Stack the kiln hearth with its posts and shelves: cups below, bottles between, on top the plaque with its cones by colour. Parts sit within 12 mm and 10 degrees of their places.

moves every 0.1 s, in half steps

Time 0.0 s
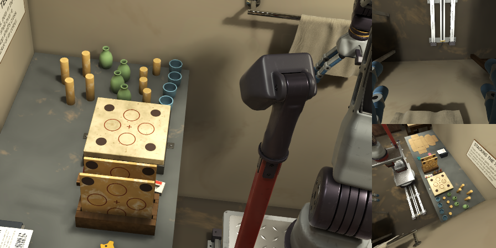C545 R638737549500600500400500508126t518426647i518574647m482574647r482426647e619621473

hold
R493506505500502500500t500504500i500496500m500496500r500504500
R482516511500506500500t500507500i500493500m500493500r500507500
R471528518500510500500t500510500i500491500m500491500r500509500
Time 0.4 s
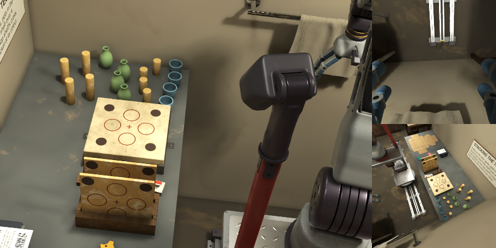C545 R636739550500600500401500510120t518432647i518568647m482568647r482432647e618622475

R467532520502512500500t500510500i500490500m500490500r500510500
R467532520502512500500t500508500i500490500m500490500r500510500
R467530520502512500500t500506500i500489500m500489500r500511500
R467532520500512500500t500505500i500489500m500489500r500511500
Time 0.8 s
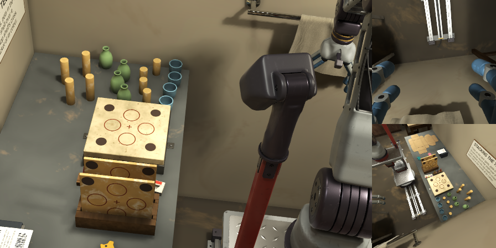C545 R629746554500600500402500519096t518443647i518555647m482555647r482445647e616625480

R467532520500510500500t500506500i500489500m500489500r500511500
R465532521502510502500t500507500i500489500m500489500r500511500
R467532520502512502500t500508500i500489500m500489500r500511500
R467530520502512500500t500508500i500489500m500489500r500511500
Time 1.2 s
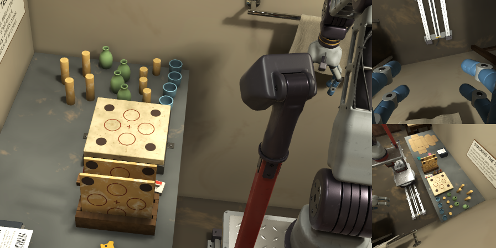C545 R622752558500600501404500527074t518452647i518542647m482542647r482458647e614628485

R467532520502512500500t500508500i500489500m500489500r500511500
R465530519500510500500t500508500i500489500m500489500r500511500
R467532520500510500500t500508500i500495500m500495500r500505500
R467530520502512500500t500509500i500494500m500494500r500506500
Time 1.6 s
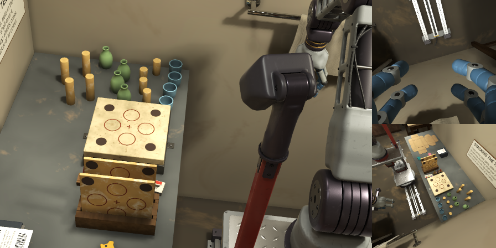C545 R615759563501600501406500534053t518462647i518531647m482531647r482469647e610633490

R467532520502512500500t500510500
R467532520502512500500t500501499i500498499m500498499r500502499
R467532520500510502500t500509498i500485496m500485496r500515496
R467530520502510502500t500503500i500499500m500499500r500501500
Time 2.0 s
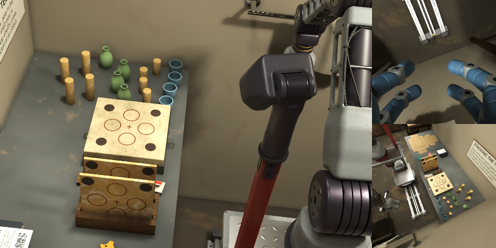C545 R609764566501600502409500541041t518468646i518525646m482525646r482475646e607638495

R467532520502512500500t500504501
R465532521502512500500
R467532520500512500500t500501500
R467530518500512500500
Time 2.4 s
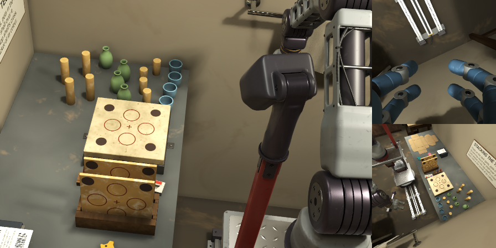C545 R602772571501600502413500549038t518472647i518527647m482527647r482473647e603643500

R465530521502510500500
R467532520502510500500
R467532520502512502500
R467532520500512502500
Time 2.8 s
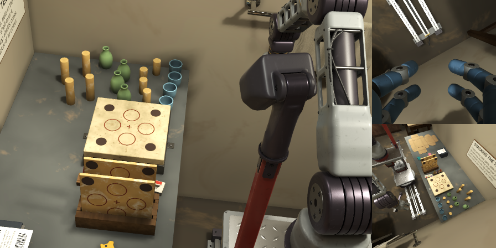C545 R596777575501600503417499555038t518473647i518527647m482527647r482473647e599649505

R467530520502512500500
R467532520502510500500
R465530521502510500500
R467532520500512500500
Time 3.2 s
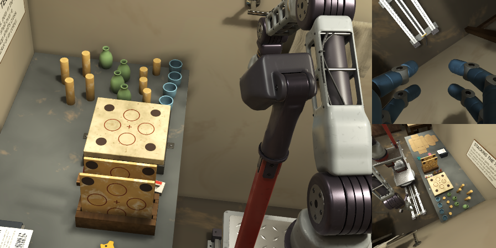C545 R588784579502600504422499562038t518473647i518527647m482527647r482473647e595655509

R465532519500512500500
R469530520502510502500
R473528517502510502500
R482518511
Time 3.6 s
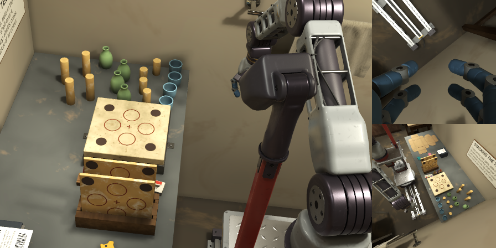C545 R582790583502600504427498568038t518473647i518527647m482527647r482473647e591662512

R491508506
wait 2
R500500500 B501500501
B508500507
B521500519
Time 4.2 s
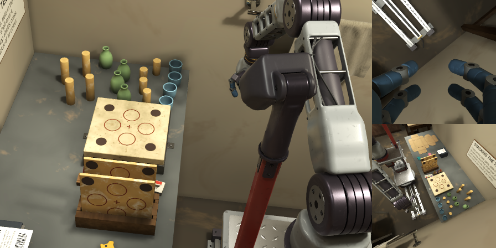C545 R580791584501600505427498568038t518473647i518527647m482527647r482473647e590663513

B536500532
B549499544
B558498552
B564496557
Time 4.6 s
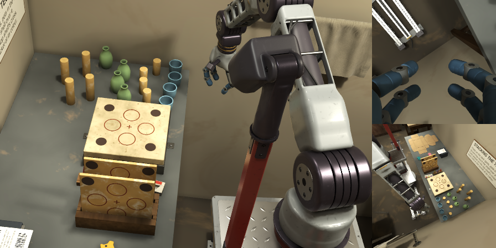C545 R557791598501600505419498559038t518473647i518527647m482527647r482473647e574663529

B565493558
B563490557
B557489553
B548488545
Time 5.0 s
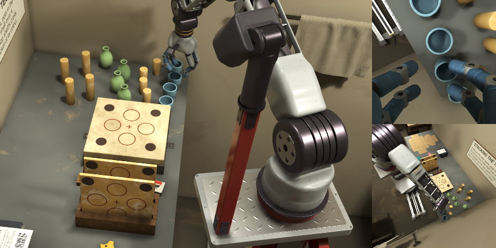C545 R524791614500600505411498545038t518473647i518527647m482527647r482473647e552663548

B536490534
R502500500500502500500 B522493522
B509497509
hold
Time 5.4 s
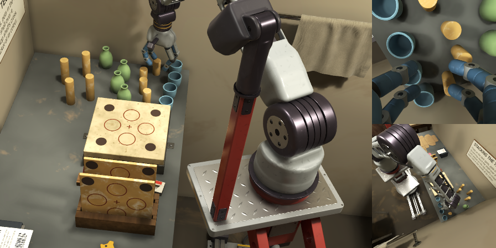C545 R510791619500600505408498540038t518473647i518527647m482527647r482473647e543664555

hold
hold
hold
R502502500
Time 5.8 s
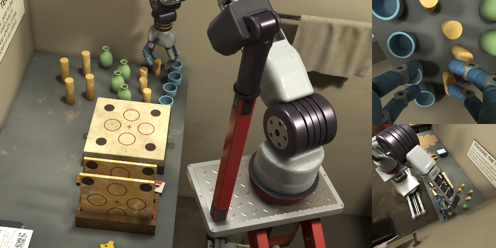C545 R511791619500600505408498540038t518473647i518527647m482527647r482473647e543664555

R514508501498498500500t500497500i500504500m500504500r500496500
R531518504498494500500t500495500i500505500m500505500r500495500
R552532509496490499500t500496500
R563542511494488499500
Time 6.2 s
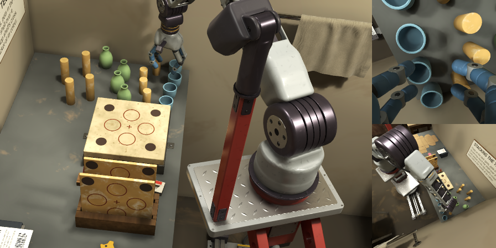C545 R518796620500600502406499535047t518468647i518531647m482531647r482469647e546665558

R557542510494490499500
R538534505496494501500
R516520501
hold
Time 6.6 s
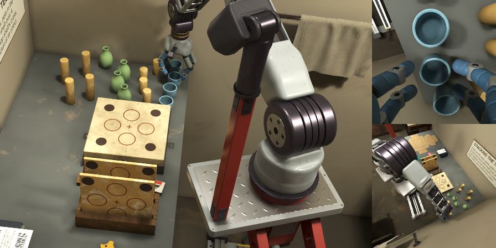C545 R525801621500600500405500532047t518468647i518532647m482532647r482468647e550669562

R500500500
hold
R500504500
R500518502
R498532502t500502500i500498500m500498500r500502500
R498542502t500505500i500495500m500495500r500505500
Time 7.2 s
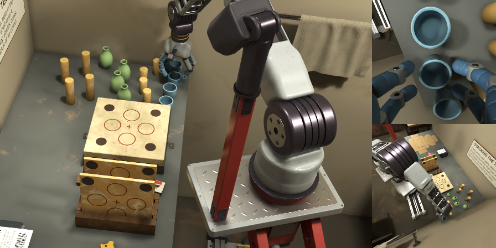C545 R525805621500600500405500532047t518468647i518531647m482531647r482469647e550672563

R498538502t500505500i500495500m500495500r500505500
R500526500t500505500i500494500m500494500r500506500
Rt500505500i500494500m500494500r500506500
Rt500505500i500494500m500494500r500506500
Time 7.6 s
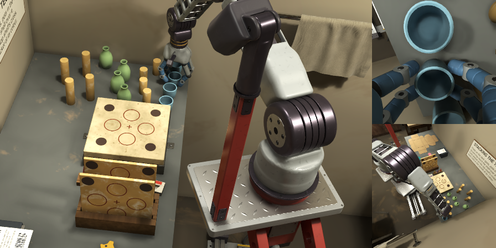C545 R525810621500600500405500532034t518475647i518525647m482525647r482475647e549676564

Rt500505500i500494500m500494500r500506500
Rt500505500i500494500m500494500r500506500
Rt500500499i500499500m500500499r500502500
R500498500t500505498i500493497m500493497r500506497
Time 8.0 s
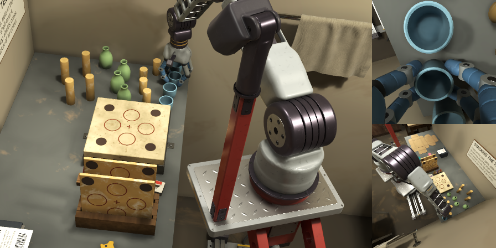C545 R525810621500600500405500532027t519478647i518521648m482521647r482480647e549676564

R500484500t500510497i500486495m500486495r500513495
R500464500t500513496i500482493m500482494r500517494
R497436494
R493416483
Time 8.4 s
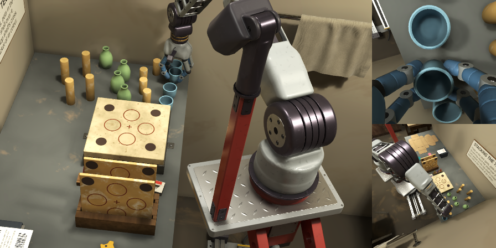C545 R525805621500600500405500532024t519479646i518520646m482519646r482482646e550671562

R483408462
R475418442
R465442421
R461466408
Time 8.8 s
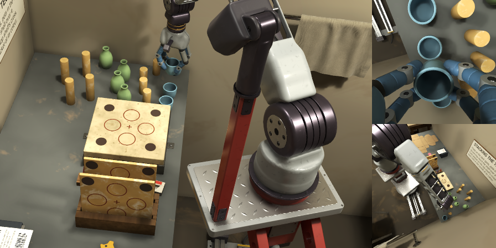C545 R521788612500600500405500532024t519479646i518519646m482519646r482482646e548655553

R459488400
R459500398
R457506398
R457506398
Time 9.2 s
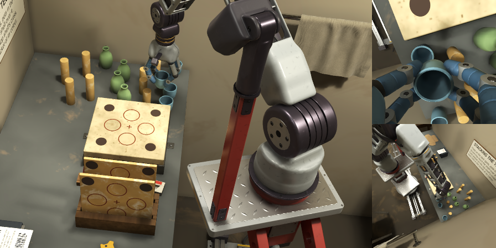C545 R511786590500600500405500532024t519479646i518519646m482519646r482482646e542647543

R458504396
R458506396
R457506398500498500500
R457506398
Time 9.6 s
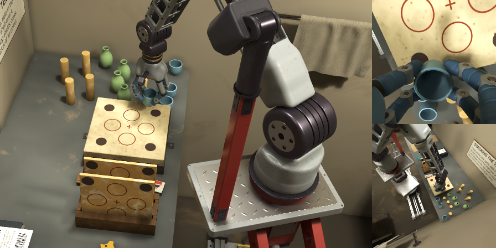C545 R504787571500600501405500532024t519479646i518519646m482519646r482482646e534643533

R457504398
R459506398
R460510402
R463510409498500500500
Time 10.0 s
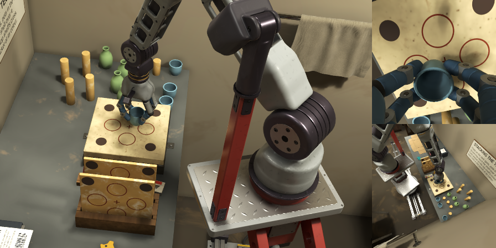C545 R494789548500600501405500531024t519479646i518519646m482519646r482482646e526641521

R471512430
R481512453
R490510477
hold
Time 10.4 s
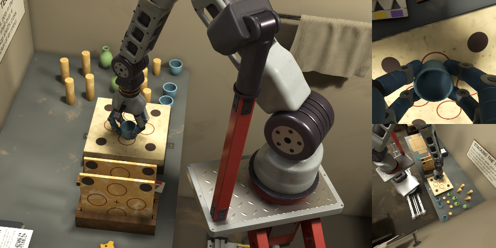C545 R490791537500600500405500531024t519479646i518519646m482519646r482482646e521642516

R500500500
hold
hold
hold
R498506502
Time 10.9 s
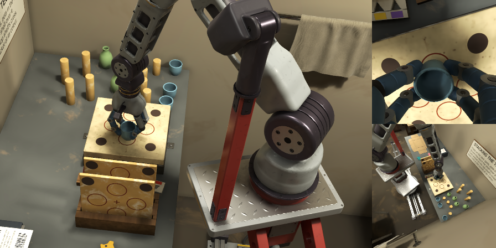C545 R490791537500600500405500531024t519479646i518519646m482519646r482482646e521642516

R496512503
R496514503
R498512500t499509497i501488496m501489497r501511496
Rt500503499i500496499m500496499r500504499
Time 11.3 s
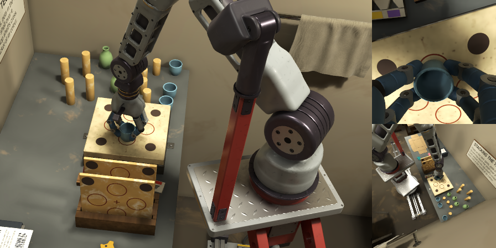C545 R489793538500600500405500531024t519479646i518520646m482519646r482482646e520644517

R500504500500502500500t500499500i500501500m500501500r500499500
hold
Rt500499500
Rt500499500i500501500m500500499r500499500
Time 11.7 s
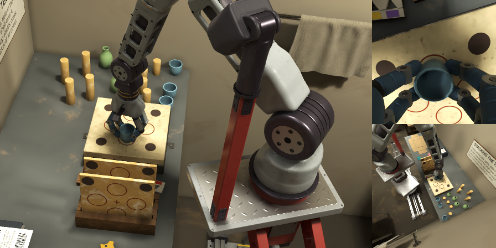C545 R489794538500600500405500532028t519478647i518522647m482521646r482480647e520644517

Rt500497500i500503500m500502500r500497500
Rt500493500i500507500m500508500r500492500
Rt500493500i500508500m500509500r500491500
Rt499496500
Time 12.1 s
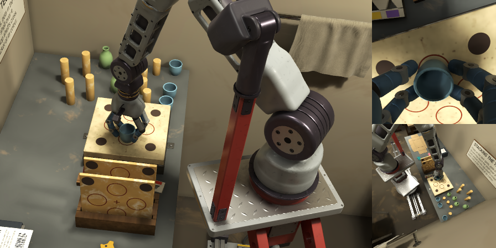C545 R489794538500600500405500532040t519471647i518527647m482527646r482473647e520644517

Ri500503500m500503500r500497500
R500496500
R500482500
R500468502
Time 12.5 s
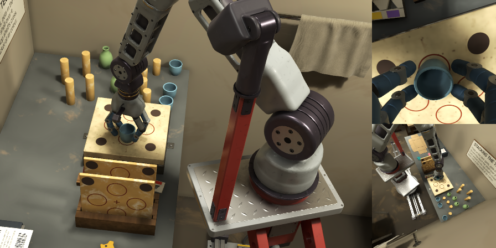C545 R489793538500600500405500532044t518470647i518530647m482530646r482470647e520643517

R506456511
R515454526
R528466552
R540482576t500498500i500501500m500502500r500498500
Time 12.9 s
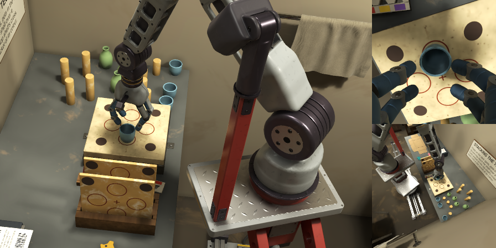C545 R491785541500600500405500532044t518470647i518530647m482530646r482470647e527638517

R549496591i500502500
R554502594
R554506596
R555506598
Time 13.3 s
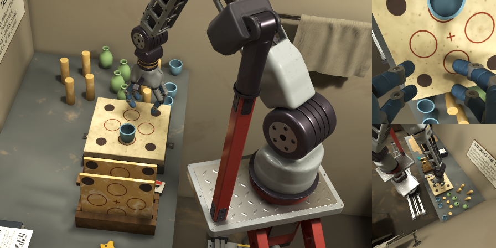C545 R502784562500600500405500532047t518468647i518532647m482532646r482468647e535639528

R555506598
R552510596
R548520587
R543534578
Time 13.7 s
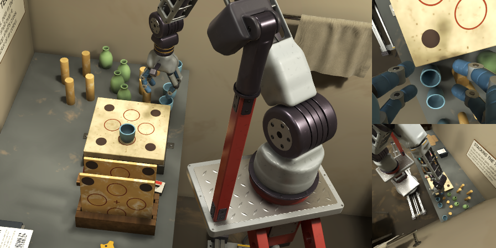C545 R512786579500600500405500532048t518468647i518532647m482532646r482468647e542644539

R532556555
R521570535
R509568515
R503548506
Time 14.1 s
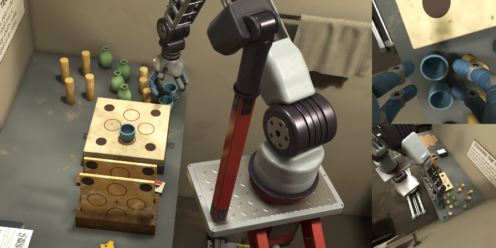C545 R518799589500600499405500532048t518468647i518532647m482532646r482468647e542654549

R500526500
hold
hold
hold
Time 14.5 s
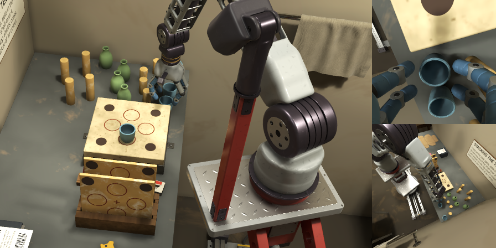C545 R518802589500600500405500532048t518468647i518532647m482532646r482468647e541657550

R498514500500498500500
R496530501t500502500i500498500m500499500r500502500
R498540498t500505500i500495500m500496500r500505500
R500536498t500505500i500495500r500505500
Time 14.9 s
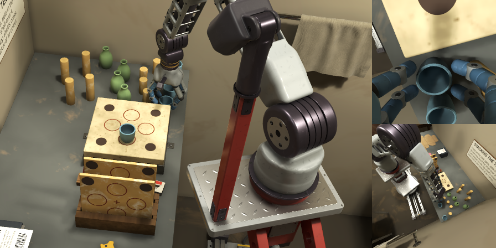C545 R518808589500600500405500531042t518471647i518529647m482530646r482471647e540661552

R500522500t500505500i500495500m500496500r500505500
Rt500505500i500495500m500496500r500505500
Rt500505500i500495500m500496500r500505500
R500500500t500505500i500495500m500496500r500505500
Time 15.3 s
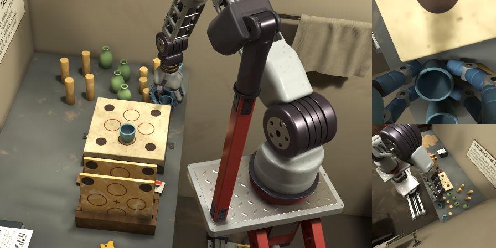C545 R518810589500600500405500531030t518478647i518523647m482525646r482477647e539663553

Rt500505500i500495500m500496500r500505500
Rt500505500i500495500m500496501r500505500
Rt501500500i500499500m500501501r500502500
R500498500t500504498i500493498m500494498r500506498
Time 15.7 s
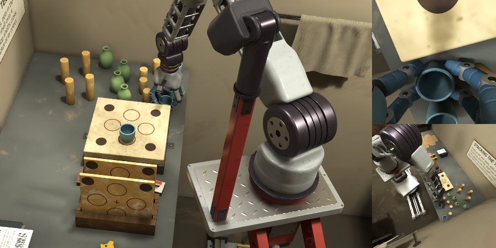C545 R518810589500600500405500531026t519480647i518522647m482524647r482480647e539663553

R500482500t500509496i500486495m500487495r500512495
R500460500t500512496i500482493m500483494r500517494
R498428498t500511496r500516494
R495406495500498500500
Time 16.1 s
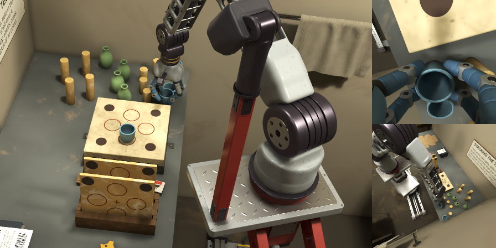C545 R517800589500600500405500531022t519482646i518520646m482521646r482482646e541657550

R483396483500494500500
R466406470500490500500
R446432451500484500500
R431460435500478500500
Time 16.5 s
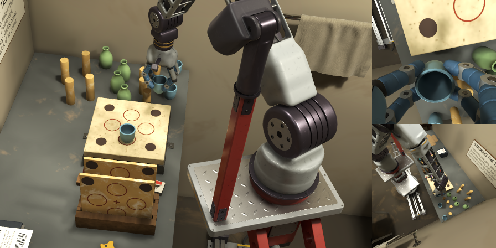C545 R509783582500600501403500523022t519482646i518520646m482521646r482481646e542643539

R419490425498476500500
R417508422498474500500
R415520422500474500500
R416522420500474500500
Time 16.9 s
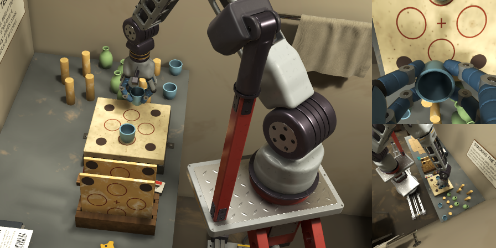C545 R492784566500600501400500505022t519482646i518520646m482521646r482482646e532643530

R417524424500476500500
R424524431498478500500
R441524446498482500500
R461520464500488502500
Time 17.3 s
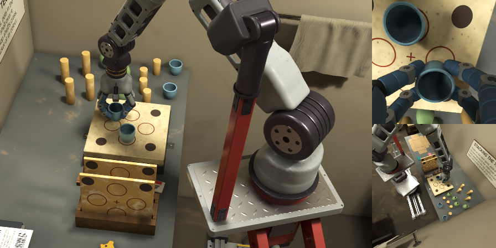C545 R478789553500600500400500490022t519482646i518520646m482521646r482482646e521647522

R482514481500494502500
hold
R500500500
hold
hold
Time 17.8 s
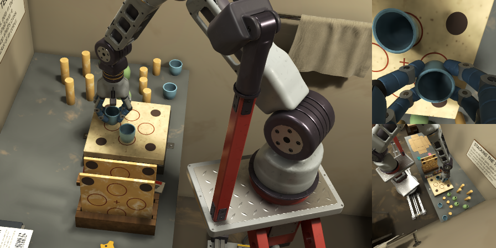C545 R477790551500600500401500489022t519482646i518520646m482521646r482482646e519648521

R500506500
R502514498
R502518498
R500516498t499508497i501488496m501489496r501511496
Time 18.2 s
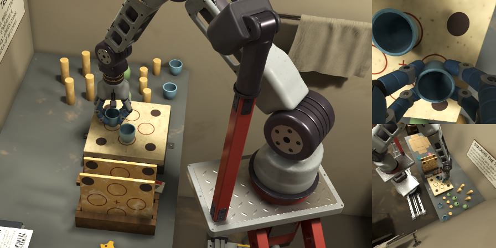C545 R477793551500600500401500489022t519482646i518520646m482521646r482482646e518650522

Rt500503499i500496499m500496499r500504499
R500502500500502500500t500499500i500501500m500501500r500499500
hold
Rt500499500
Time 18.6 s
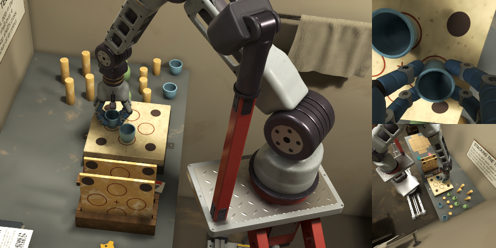C545 R477794551500600500401500490025t519480646i518521647m482523646r482480646e518651522

Rt500499500i500501500m500501500r500499500
Rt500497500i500503500m500503500r500497500
Rt500492500i500507500m500507500r500492500
Rt500491500i500508500m500508500r500491500
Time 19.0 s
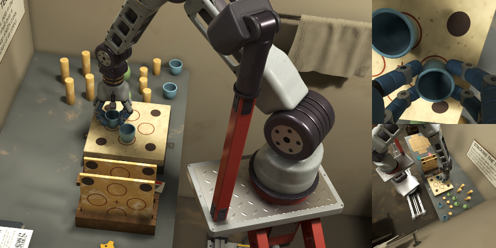C545 R477794551500600500401500490029t519478646i518523647m482525646r482478646e518651522

Ri500506500m500505500r500494500
hold
R500488500i500501500m500499500
R500470500
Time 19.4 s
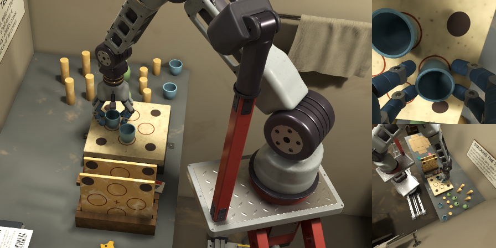C545 R477793551500600500401500490044t519470646i518530647m482531646r482470647e518650522

R504454509500502500500
R508446523500504500500
R517456550500508500500
R527474578502514500500i500499500r500501500
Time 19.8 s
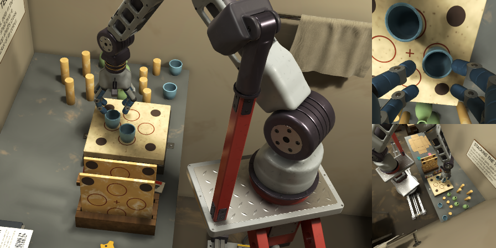C545 R478784554499600500400499491044t519470646i518530647m482530646r482470647e523644522

R536496599502518500500t500503500i500497500m500497500r500503500
R538510605502520500500i500494499m500495500r500505499
R538518607502520500500t499500500i500499500m500500501r500501500
R538522605502520500500t499500500i500499500m500500501
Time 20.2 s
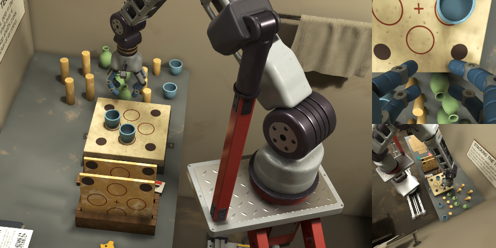C545 R486784576500600501400500506038t519472646i518526646m482527646r482474646e528649533

R538522605502518500500t500501500r500499500
R538524605502518500500m500499500
R538524607502518500500
R538522607504520501500
